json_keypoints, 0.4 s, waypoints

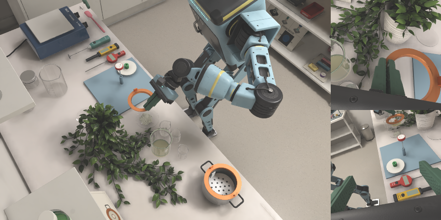R 535 -223 1156, -12 89 -44, 99 9 -8, 110. L 553 313 1044, 74 7 -67, 9 -100 0, 3. Camera 815 905 2022, -27 -47 -84, -89 45 4
{"right": {"points": [549.1, -330.2, 1208.8, 470.1, -229.4, 1161.8, 599.1, -217.1, 1151.1]}, "left": {"points": [464.0, 305.3, 1124.1, 553.9, 301.7, 1043.8, 551.9, 324.6, 1043.8]}}

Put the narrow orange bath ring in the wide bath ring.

{"right": {"points": [549.0, -330.2, 1209.1, 469.9, -229.4, 1162.0, 598.9, -217.1, 1151.4]}, "left": {"points": [414.4, 470.0, 1143.6, 503.8, 458.0, 1063.8, 504.2, 478.2, 1063.7]}}
